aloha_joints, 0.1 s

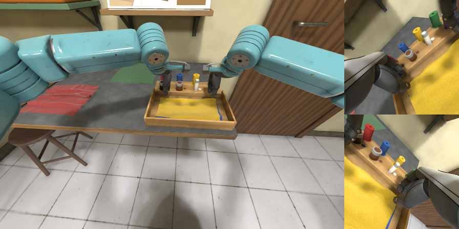R joints 114 32 -82 95 61 -82 63, 672 -129 66, -1 0 -100, 100 1 -1, 16, tips 15 31 124, 21 62 126, 4 62 125. L joints 123 21 -93 89 66 -78 72, 671 59 68, 0 0 -100, -100 0 0, 16, tips 15 -31 124, 21 -62 125, 4 -62 125. Torso joints 85. Base. Head 4 46. Camera 260 6 352, 69 5 -72, 7 -100 0
[2.140, 0.366, -1.627, 1.561, 1.145, -1.360, 1.258, 0.17, 0.015, -0.031, 0.124, 0.021, -0.062, 0.125, 0.004, -0.062, 0.125, 1.997, 0.561, -1.436, 1.661, 1.062, -1.431, 1.095, 0.17, 0.015, 0.031, 0.124, 0.021, 0.062, 0.126, 0.004, 0.062, 0.125, 0.085, 0.000, 0.000, 0.000, 0.071, 0.804]

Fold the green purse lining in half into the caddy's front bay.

[2.187, 0.382, -1.589, 1.616, 1.188, -1.426, 1.271, 0.17, 0.015, -0.031, 0.124, 0.021, -0.063, 0.125, 0.004, -0.062, 0.124, 2.043, 0.577, -1.399, 1.717, 1.109, -1.503, 1.110, 0.17, 0.015, 0.031, 0.125, 0.021, 0.062, 0.126, 0.004, 0.062, 0.125, 0.085, 0.000, 0.000, 0.000, 0.070, 0.804]
